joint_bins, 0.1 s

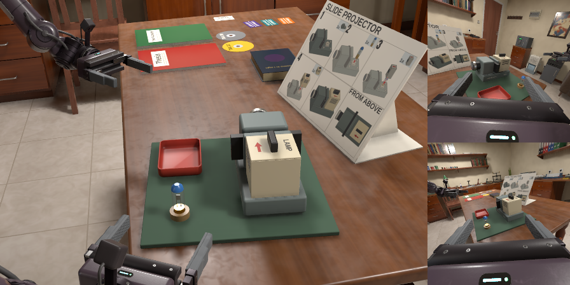R joints 16 53 -65 59 7 69 -136, 439 -268 202, 41 91 -7, 91 -41 -4, 110. L joints -26 53 -29 80 17 53 -135, 373 299 202, 75 -65 -7, -65 -76 8, 110. Torso joints 945. Base. Camera 473 -769 639, 7 86 -51, 99 -11 -4

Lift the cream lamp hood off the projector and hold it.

127 128 128 129 128 128 128 255 127 128 128 128 128 128 128 255 128 146 134 126
